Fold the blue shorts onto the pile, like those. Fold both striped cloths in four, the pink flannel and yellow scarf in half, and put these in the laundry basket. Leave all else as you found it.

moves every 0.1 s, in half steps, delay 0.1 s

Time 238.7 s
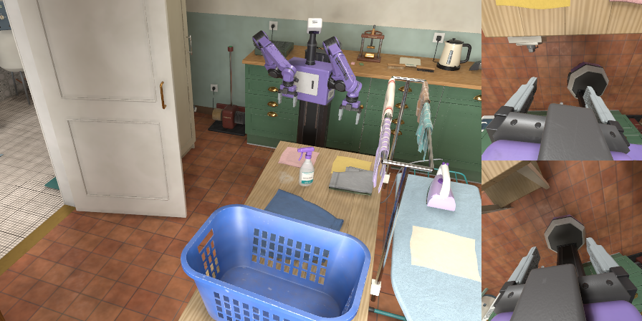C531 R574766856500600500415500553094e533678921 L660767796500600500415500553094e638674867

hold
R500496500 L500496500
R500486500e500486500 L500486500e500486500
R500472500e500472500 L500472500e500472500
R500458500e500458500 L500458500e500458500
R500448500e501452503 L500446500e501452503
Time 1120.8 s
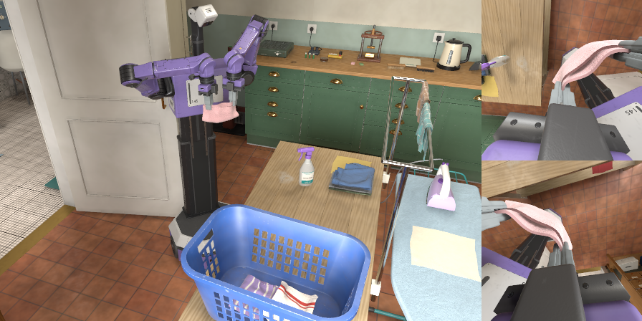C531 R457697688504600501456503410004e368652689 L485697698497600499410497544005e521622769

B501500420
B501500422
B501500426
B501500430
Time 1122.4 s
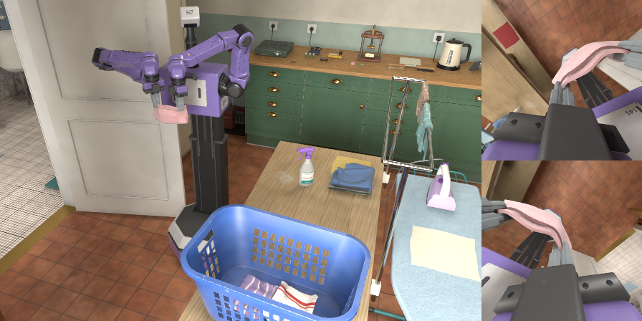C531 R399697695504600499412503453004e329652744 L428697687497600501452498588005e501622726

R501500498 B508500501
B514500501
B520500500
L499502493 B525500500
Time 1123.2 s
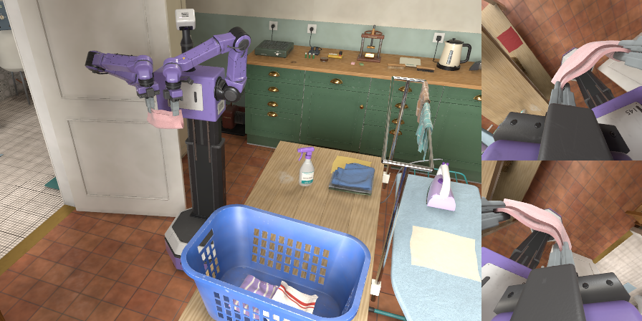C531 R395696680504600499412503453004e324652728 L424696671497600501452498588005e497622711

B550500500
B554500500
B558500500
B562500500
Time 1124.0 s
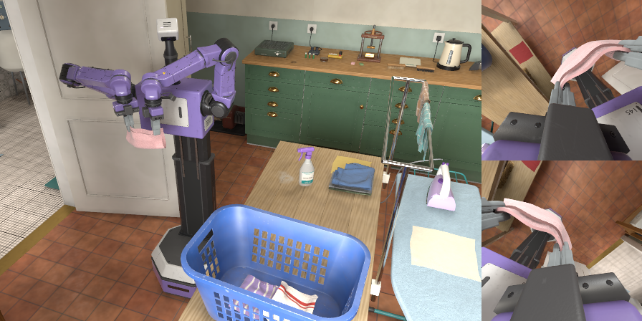C531 R380697629504600499412503453004e308652674 L408697620497600501452498588005e480622656

B573500500
B574500500
B574500500
B574500500
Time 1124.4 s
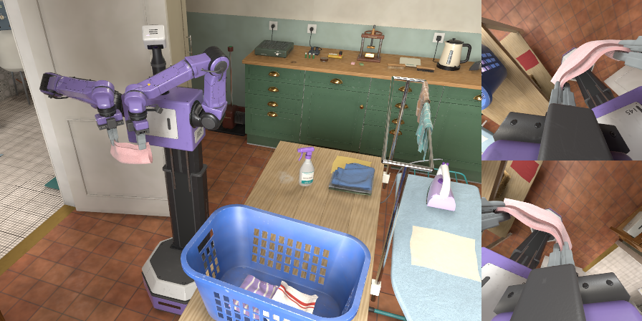C531 R370697598504600499412503453004e299652643 L399697590497600501452498588005e471622626

B574500500
B573500500
B572500500
B570500500
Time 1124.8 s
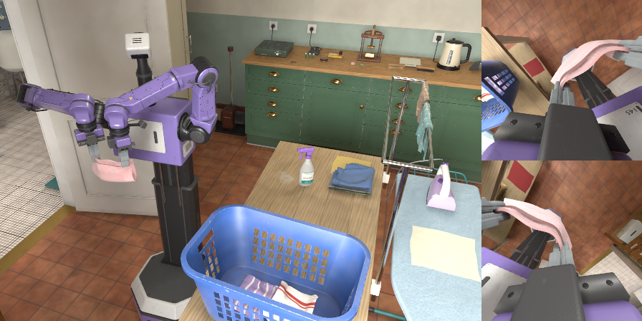C531 R361697568504600499412503453004e290652612 L390697559497600501452497588005e462622595

B567500500
L501500503500500500500 B564500500
B562500500
B559500500
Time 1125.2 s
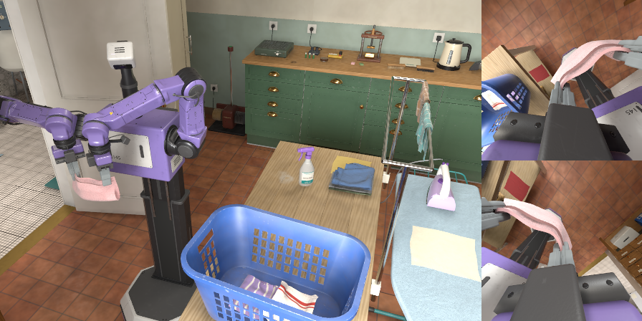C531 R353697540504600499412503453004e282652585 L382697531497600501452497588005e454622568

B555500500
B550500500
B546500500
B541500500
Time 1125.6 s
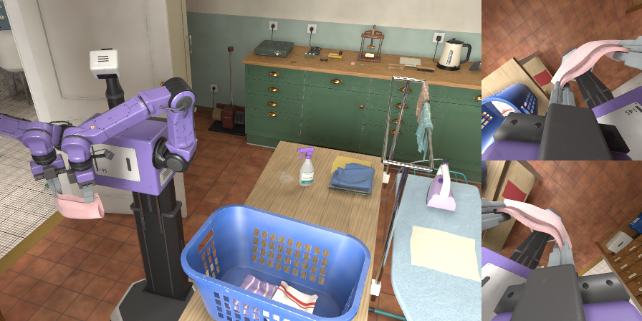C531 R346697517504600499412503453004e275652564 L375697509496600501452497588005e448622546

B536500500
B531500500
B526500500
B520500500
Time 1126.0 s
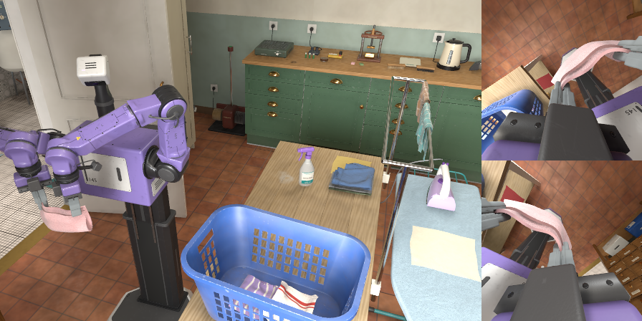C531 R342697504504600499412503453004e272652553 L371697496496600501452497588005e444622536

B514500500
B509500500
B504500501
B501500504
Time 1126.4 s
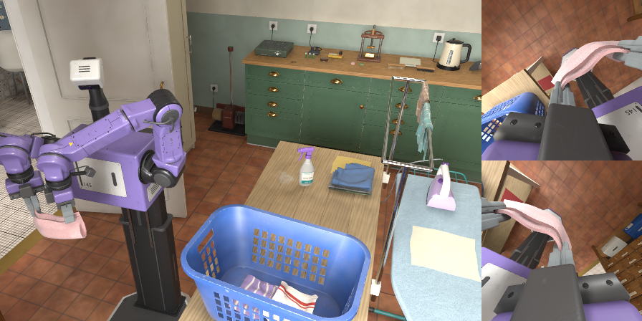C531 R340697498504600499412503453004e270652547 L369697489496600501452497588005e442622529

B501500511
B503500519
B505500526
B506500532
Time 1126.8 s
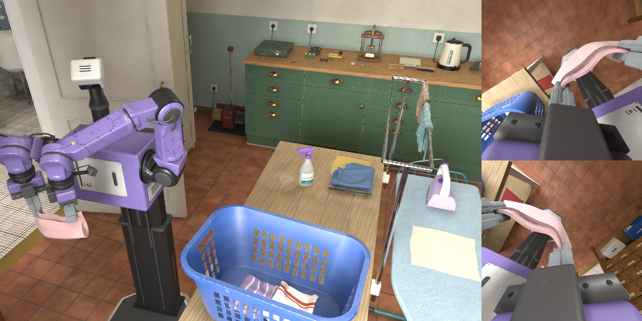C531 R343696496504600499414503449004e272652540 L372696489496600501449498586005e445622531

R502500496 B508500539
L503500499 B509500546
B510500552
L504500500 B510500557
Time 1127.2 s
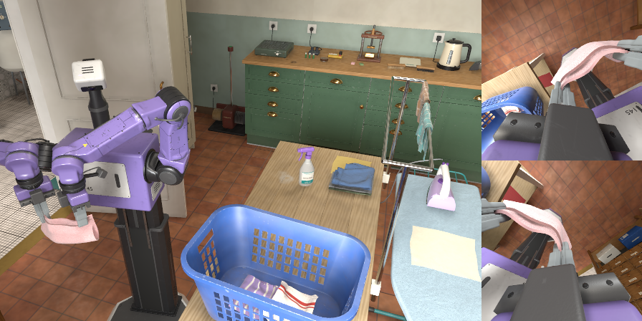C531 R354697488504600499420503439005e278652522 L384697484496600500439497579005e451622536

B511501562
B513501567
B514501571
R501500498500498500500 B514501574
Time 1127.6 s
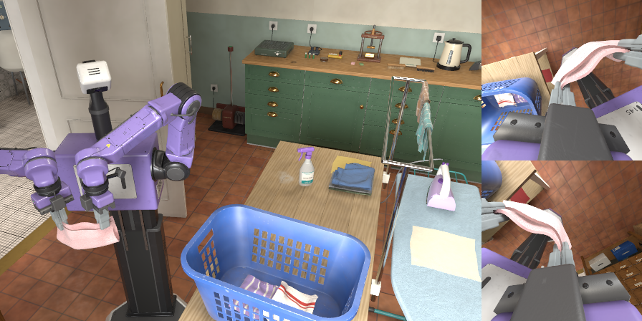C531 R372696480504600500433503425005e292652497 L402697482496600500425497566005e458622546

B514501578
B515501580
R501500503 B516501582
B516501584
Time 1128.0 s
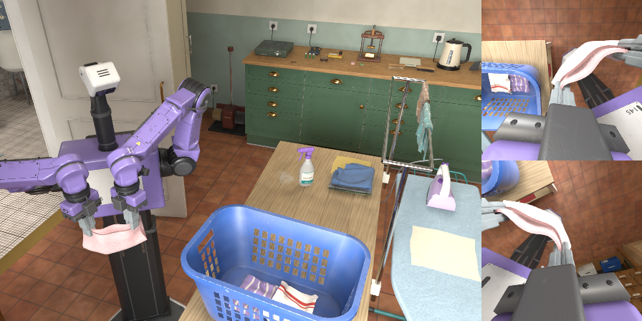C531 R396696474504600501453503412005e314652472 L425697483496600499412497547005e464622559

L502500501 B516501585
B516501585
B516501584
B515501583
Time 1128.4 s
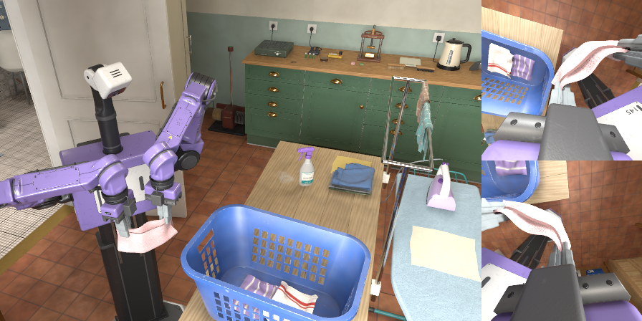C531 R422697474503600502477503403005e343652452 L448697490497600498403497523005e467622573

B515501581
B515501579
B515501576
B514501572
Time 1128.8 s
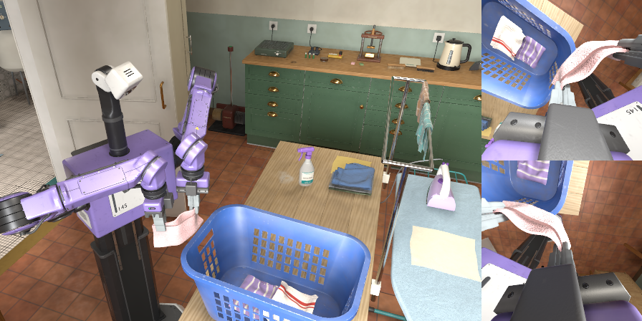C531 R447697481503600503501503400005e375652440 L467697503497600497400497499005e466622588

B513501568
B512501563
B511501558
B509501552
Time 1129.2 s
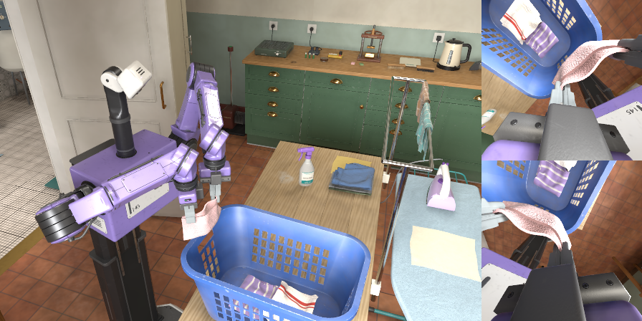C531 R465697491502600503521503402004e402652436 L481697516498600497402497479005e463622599

B508501546
B508501539
B507501533
R499500497 L499500497 B505501526
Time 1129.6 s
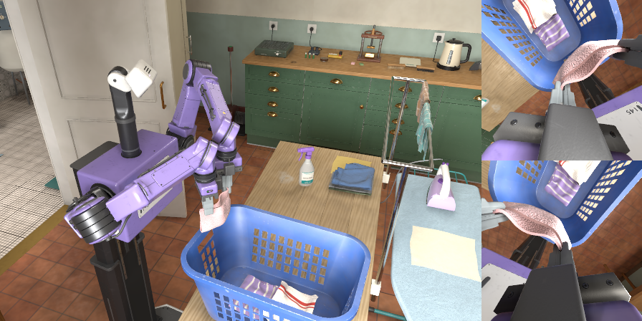C531 R476697500502600503534503406004e420652437 L488697527498600497406497466005e459622605

B503501519
R496498498 B502501512
hold
hold
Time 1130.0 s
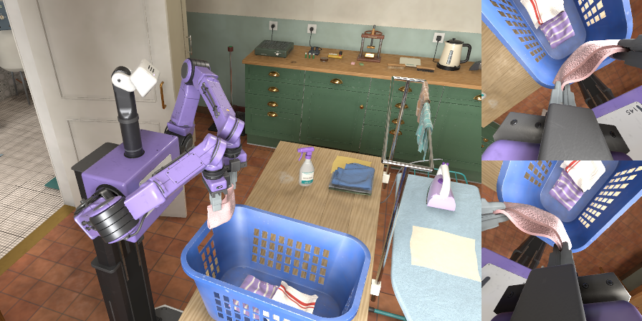C531 R480697503501600504539503408004e425652437 L491697531499600497408497461005e458622607

hold
hold
hold
R512514492501502503500 L515514491501500503500e528508491 B500500500
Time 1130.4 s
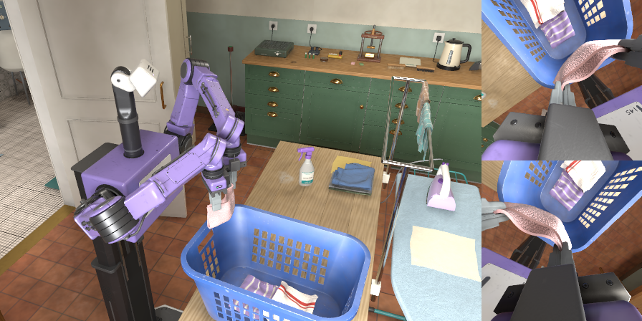C531 R480696503502600504539503408004e425652437 L491697531499600497408497461005e458622607

R525532483500502504500 L529530480503502503500e558520480
R539550474501504507500 L545550470504504506500e583534472
R545564470503504508500 L553564467503504508500e582540465
R544580472504504511500 L551578471504504511500e575542457
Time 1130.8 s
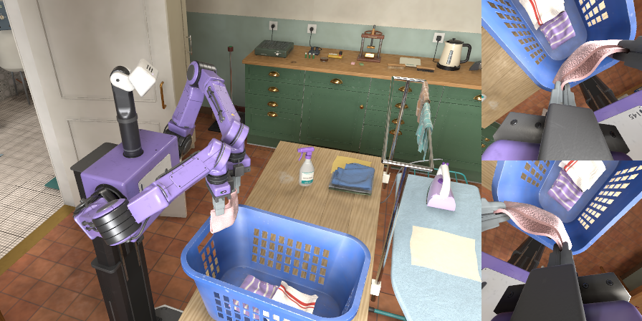C531 R483701500499600504537504407004e427655437 L494701528496600498407496463005e467625604

R537592477506504511500 L541590477506504511500
R529600485507502514500 L532602484507502514500
R523606489509502515500e533562495 L526606488506500516500e552548445
R519604491509500515500e530566496 L521604492506500516500
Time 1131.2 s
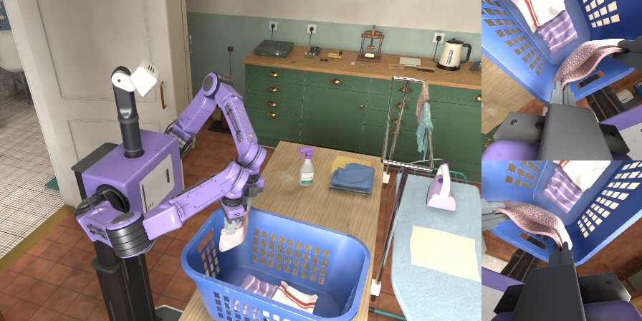C531 R491720496490599508534511407004e435666436 L503720523487599503407489465005e482636592

R517596492507500514500e527560499 L516598494505500513500
R509582495506500511500e520550500 L509584495506500511500
R503566499505500509500 L503568499505500509500
R500542500 L500542500
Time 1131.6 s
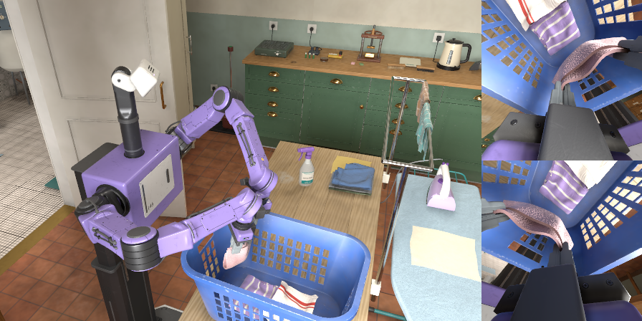C531 R494738494481597512533518407004e439676436 L506738522478597507408482464005e489645585

hold
hold
hold
L499500502499500502500
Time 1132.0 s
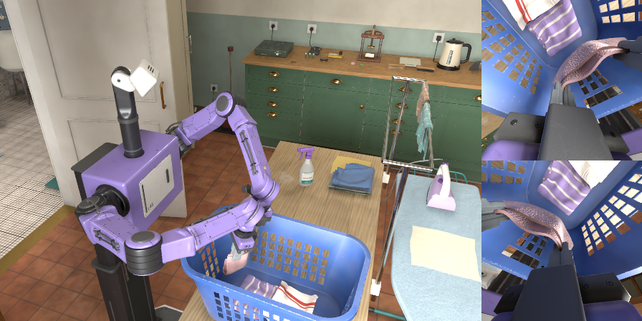C531 R494741494480597513533519407004e439678436 L506741522477597507408481464005e490646584

hold
hold
hold
hold
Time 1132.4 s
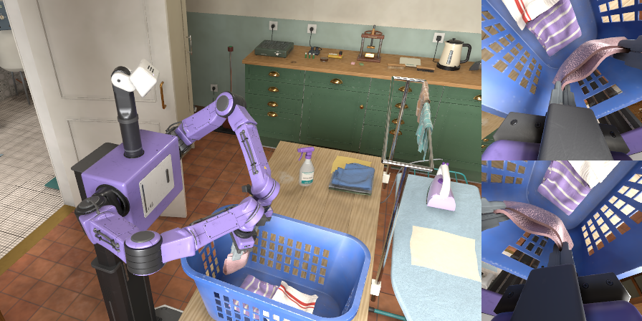C531 R494741494480597513533519407004e439678436 L506741522477597507409481464005e490646585

L501498498
hold
hold
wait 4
R499500502502500501500e501466512
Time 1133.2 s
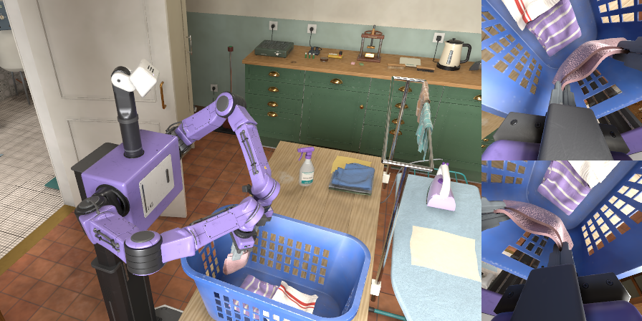C531 R494741494480597513533519407004e439678436 L506741521477597507409481464005e490646584

Re498430523
Re497408536
Re497408545
Re497412554
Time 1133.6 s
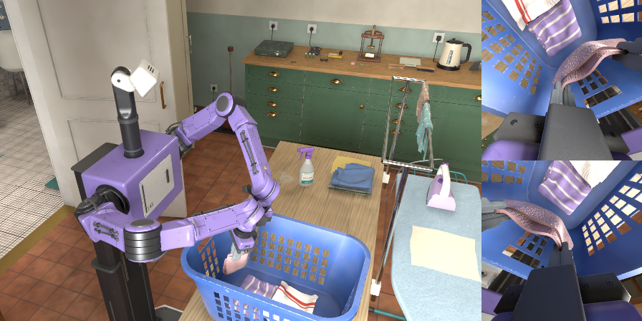C531 R494742494480597513533520408004e439667440 L507741521477597507409481464005e490646584

Re497416565
Re498422572
Re498428581
Re498436585
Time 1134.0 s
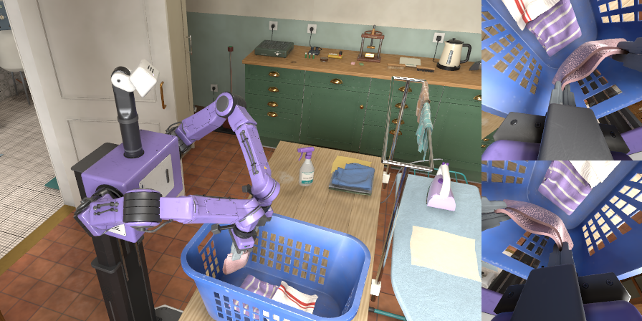C531 R494741494480597513533520408004e439648455 L506741521477597507409481464005e490646584

Re498446590
Re499464568
hold
hold
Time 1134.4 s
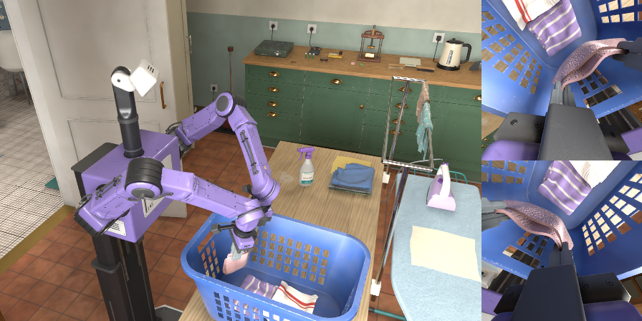C531 R494741495480597513532519407004e438641468 L506741522477597507409481464005e490646584

R499500497
hold
hold
hold
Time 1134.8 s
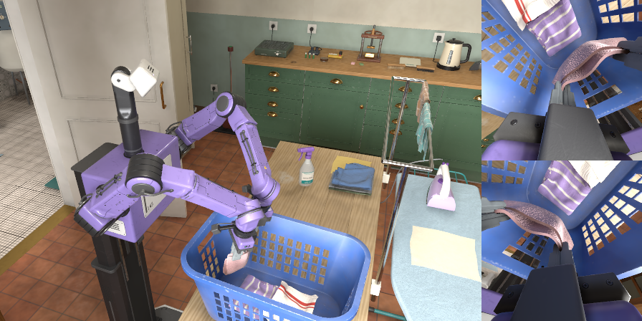C531 R494741494480597513532520407004e438641467 L506741521477597507409481464005e490646584

R499518502501500503500 L500518500501500503500
R500536500502500505500 L500536500502500505500
R501550498504500506500 L501550498503500508500
R503552497504500506500 L503554499
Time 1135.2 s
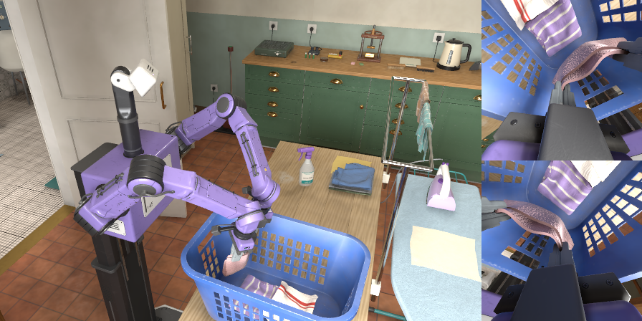C531 R494745494478597514532521408004e442644467 L506745521475597508409479464005e492649582

R503554499504500506500 L503554499502498505500
R503556499502500505500 L502554501502498505500
R500558500504500506500 L502556501503500508500
R503560499504500506500 L503560499503500508500
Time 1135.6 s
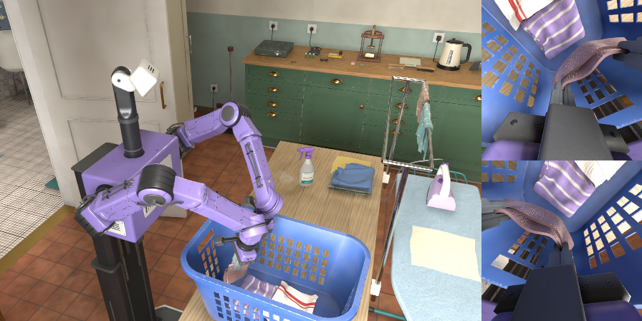C531 R494756494474595516531524408004e447651467 L507755521471595509410477463005e496656579

R505562498503502508500 L505564498503500508500
R506564496503502508500 L506566496503500508500
R506566496505500509500 L506566496503500508500
R506568496506500507500 L506566496505500509500
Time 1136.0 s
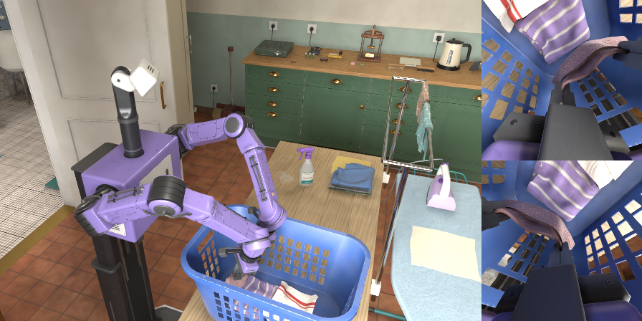C531 R495768494469593518529527408004e453661467 L508768521466593512411473463005e499666574

R509566495505500509500 L511566496505500509500
R514562493505500509500 L514564493504500511500
R525550489503500508500 L522550490503500508500
R531538486 L530538487502498505500
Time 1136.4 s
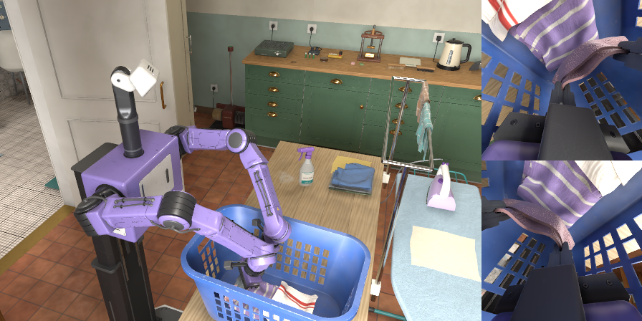C531 R497780493463591521528532409004e458674467 L510780520460591515413468463005e500680569

R536530484502500501500 L536530484
R536528484 L536528484
R536530484 L534530483
R534532485499500497500 L534532485499500497500
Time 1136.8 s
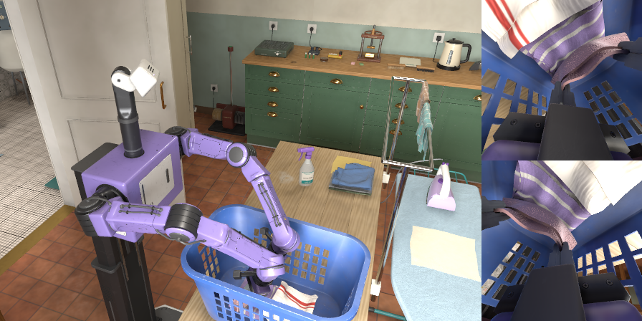C531 R503785490462590521528533410004e460682468 L516785517459590515414467462005e500688566

R528532487498502495500 L528534487496500494500
R523530489495502491500 L525530489495500491500
R519528491496500489500 L519528491495500491500
R514526493496500489500 L514524493495500491500
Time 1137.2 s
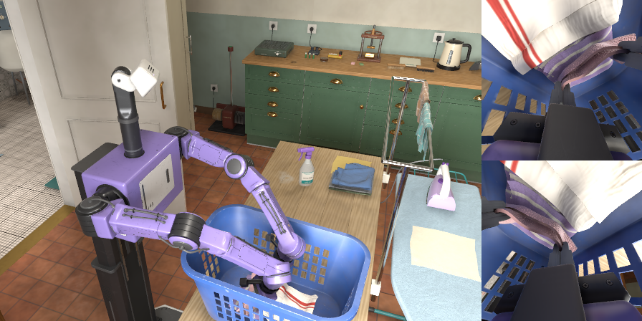C531 R509791487465591520528531409004e461691470 L522791515462591514413469462005e497697563

R511516496 L509516495
hold
R501502498498500499500
R500500500 L500500500501500498500
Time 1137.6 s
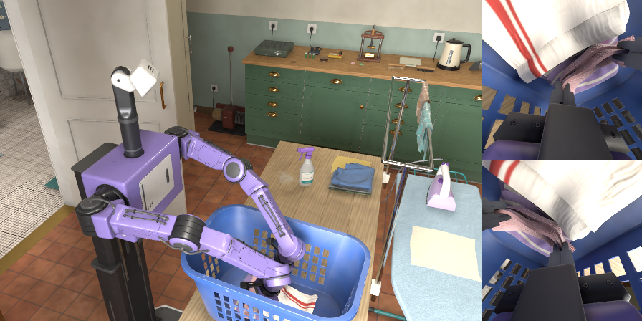C531 R511794486469593519529528409004e461693471 L524794513465593512412472463005e497700562

hold
hold
hold
R506498496 L508496497498500499500
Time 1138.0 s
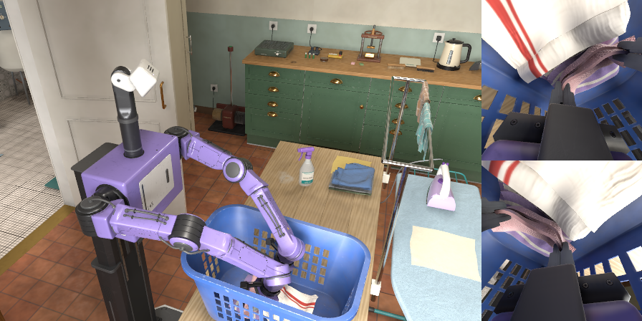C531 R511794486469593518529528408004e461693471 L524794513466593512411473463005e497700562

R514496493499500497500 L514494493
R519496491497500497500 L519496491497500497500
R520498490498500495500 L521500492498500495500
R521502488498500495500 L521504492499500493500
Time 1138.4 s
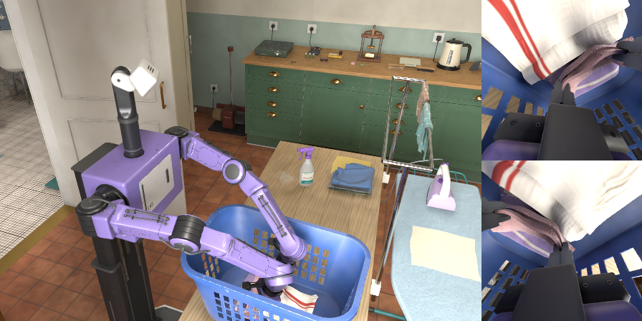C531 R514794485471594517530526408004e461695472 L527794512468594511411474463005e496702561

R518506489496500494500 L520506494498500495500
R512506492 L515504496
L507502499499500497500
hold
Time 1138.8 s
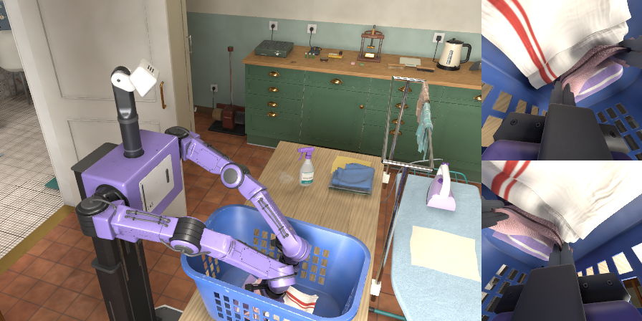C531 R517795484473595516531524408004e461697472 L530795511470595510410475464005e494705560

L500500500
hold
hold
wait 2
R503498497498500495510 L503500499500500496510
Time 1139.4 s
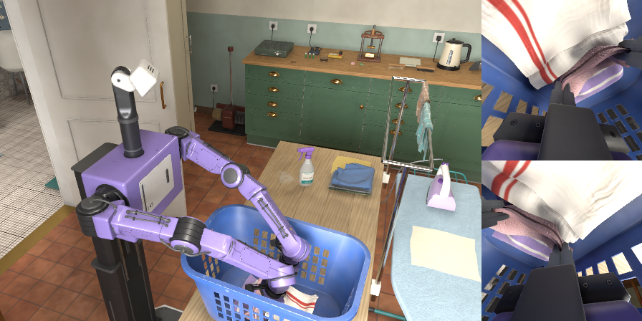C531 R517795484473595516531524408004e461697472 L530795511470595510410476464005e494705560

R508498497497500492512 L508498497497500492513
R511496496496500489500 L511496496496500489500
R511496496496500489508 L511496494494500489507
R512492492494500489500 L513492495494500489500
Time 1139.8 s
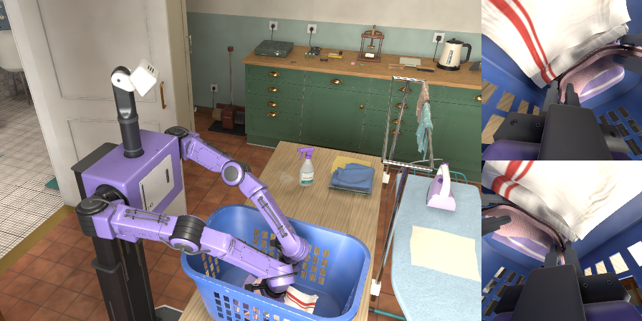C531 R518794483478596514532521408024e461693472 L531794510475597508409480464025e496700561

R515490491494500489503 L516488494494500489504
R517482492493500486500 L516482494493500486500
R514474493493500486500 L516474494493500486500
R509460495493500486500 L511460496493500486500e513442519
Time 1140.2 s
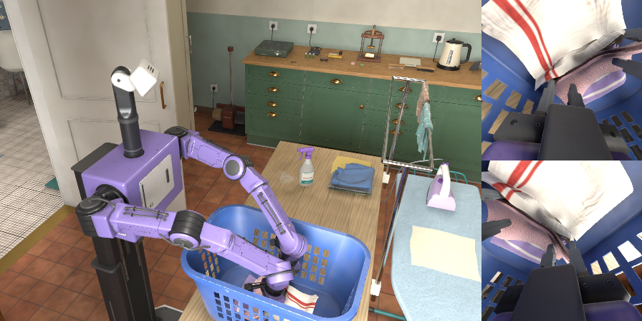C531 R521792481486598510533515407027e461687471 L534792509483598504407486465029e497693563

R501446498494500489500 L503444499496500489500e510434518
R489426504 L489426504496500494500
R478412510 L477412511
R468408512e470412488 L471408515
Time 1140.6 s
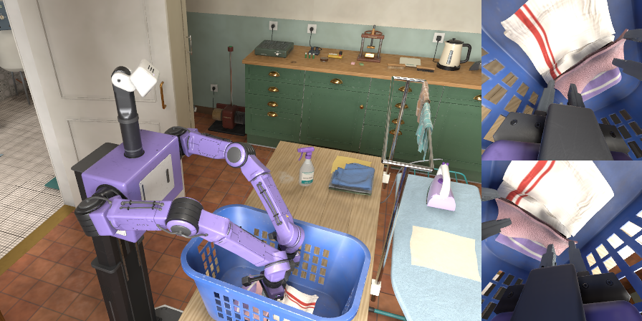C531 R521781481492599507534509406027e458672471 L534781510489599501407491465029e499678567

R466412513500500500500 L468410516500500500500
R467418514499500497500 L470418517501500498500
R470424513 L470426517499500497500
R470432513 L471432515
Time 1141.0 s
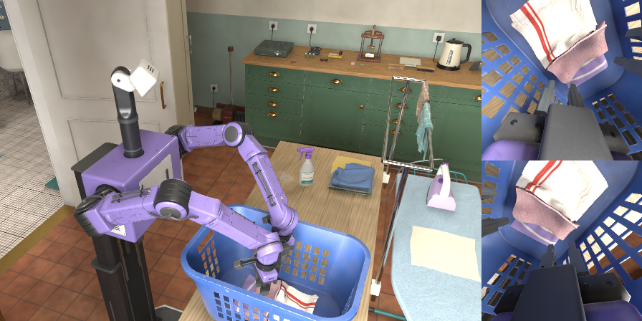C531 R515765484494600507534508406027e452657470 L528765512491600501407492465029e496662572

R470436513500500500500 L471436515
R471442511 L474442514500500500500
R473448510498500499500 L474448514
R481466507 L482466510
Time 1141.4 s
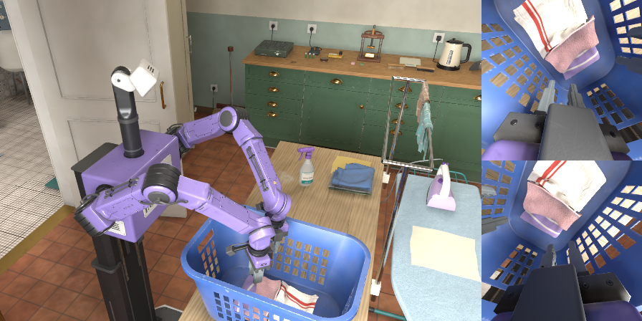C531 R509753486495600506534508406027e445647471 L523753515492600500406492465029e492652577

L491484505500500500500
hold
L503502499
hold
